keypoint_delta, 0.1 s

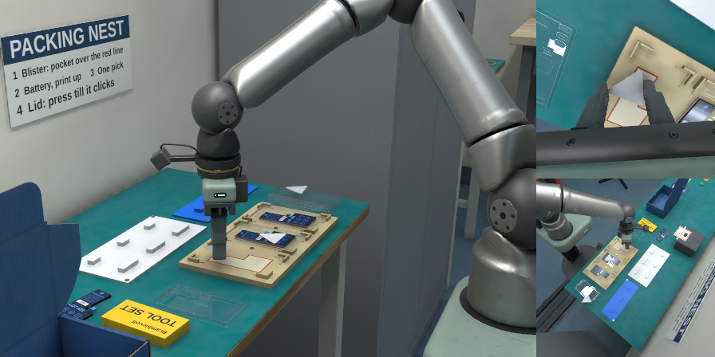R -74 483 1028, -1 100 0, -12 0 99, 39. Camera 527, 0 34 94, 100 -1 0

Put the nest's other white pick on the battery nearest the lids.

R523479530499500505501500496
